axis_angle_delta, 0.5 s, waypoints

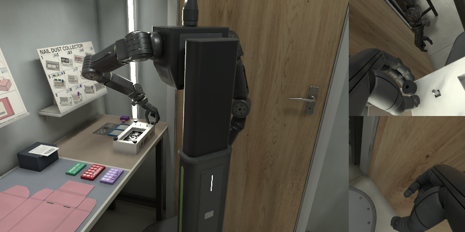R 124 -212 525, -13 22 -97, 89 -41 -22, 22, tips 12 15 104, 13 64 105, 5 37 62, -9 34 55, -18 33 49. L 357 39 835, 1 2 -100, 53 85 2, 21, tips 12 -24 104, 20 -57 105, 5 -57 105, -8 -36 47, -18 -35 43. Base. Camera -882 587 1400, 81 -46 -36, -48 -88 2

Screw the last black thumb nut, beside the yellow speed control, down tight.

right position: 0.0 0.0 0.0; thumb: 0.0 0.0 0.0; index: 0.0 0.0 0.0; middle: 0.0 -0.1 0.0; ring: 0.0 0.0 0.0; little: 0.1 0.0 -0.1
left position: -0.3 -0.3 0.1; rotation: -0.02 0.00 1.00 60.2; gripper: 2.1; thumb: 0.0 0.0 0.0; index: 0.0 0.1 0.0; middle: 0.0 0.0 0.0; ring: 0.0 0.0 0.0; little: 0.1 0.2 0.1
base: 0.0 0.0 0.0
